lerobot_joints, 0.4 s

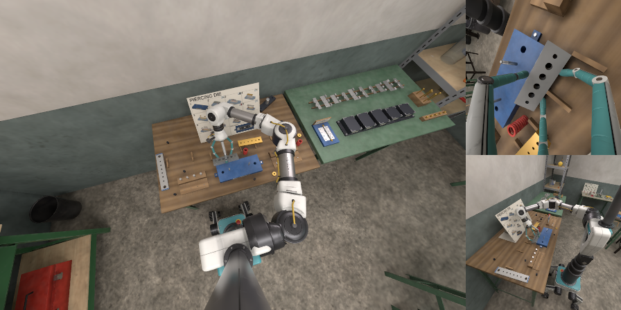R joints 94 25 -98 72 -67 103 -133, 490 -63 23, -52 -1 -85, 85 1 -52, 77, tips 0 -43 199, 41 23 199, -39 22 199. Torso joints 260. Base. Camera 137 -21 938, 36 -9 -93, -26 -97 0
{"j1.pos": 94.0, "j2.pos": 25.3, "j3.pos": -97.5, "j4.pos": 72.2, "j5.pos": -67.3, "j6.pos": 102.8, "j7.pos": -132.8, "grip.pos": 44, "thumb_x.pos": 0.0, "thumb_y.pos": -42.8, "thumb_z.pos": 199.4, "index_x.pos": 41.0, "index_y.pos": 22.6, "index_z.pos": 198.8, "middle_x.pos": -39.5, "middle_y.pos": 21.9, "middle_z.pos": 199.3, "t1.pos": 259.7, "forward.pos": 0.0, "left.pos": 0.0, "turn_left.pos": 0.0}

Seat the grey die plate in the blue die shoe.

{"j1.pos": 93.7, "j2.pos": 25.4, "j3.pos": -97.6, "j4.pos": 72.2, "j5.pos": -67.2, "j6.pos": 102.7, "j7.pos": -132.9, "grip.pos": 23, "thumb_x.pos": 0.0, "thumb_y.pos": -10.4, "thumb_z.pos": 191.9, "index_x.pos": 7.9, "index_y.pos": 1.8, "index_z.pos": 191.5, "middle_x.pos": -6.7, "middle_y.pos": 0.8, "middle_z.pos": 191.3, "t1.pos": 259.6, "forward.pos": 0.0, "left.pos": 0.1, "turn_left.pos": 0.0}
